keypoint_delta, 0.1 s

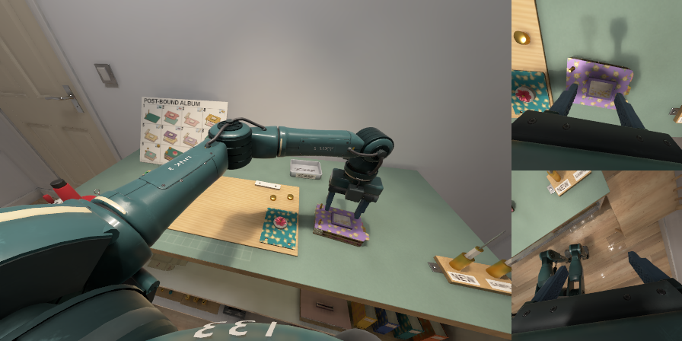R 459 201 -29, 0 100 0, 87 0 -49, 110. L 249 380 331, 0 100 0, 92 0 -38, 68. Base. Head 29 36. Camera 453, 0 59 81, 100 0 0

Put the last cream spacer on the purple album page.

R500500500 L468491528491500483509500517 B500500500
